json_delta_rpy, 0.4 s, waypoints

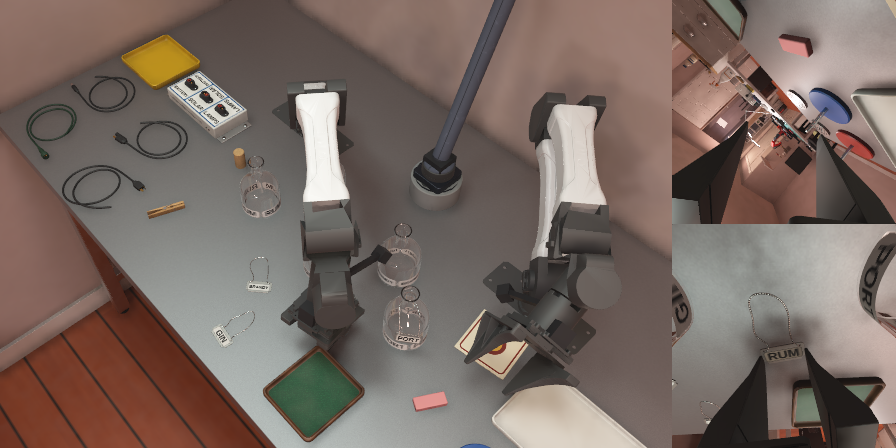R 349 92 813, 19 4 -98, -18 98 0, 44. L 272 346 906, 90 4 -44, -31 78 -54, 75. Camera 729 522 1819, -41 -46 -79, -74 67 0

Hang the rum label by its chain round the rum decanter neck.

{"right": {"position": {"x": 2.4, "y": -17.0, "z": 28.6}, "rotation": {"roll": -1.2, "pitch": 1.0, "yaw": 0.4}, "grip": 0.55}, "left": {"position": {"x": 0.1, "y": -0.1, "z": 0.1}, "rotation": {"roll": 0.1, "pitch": 0.0, "yaw": -0.1}}}
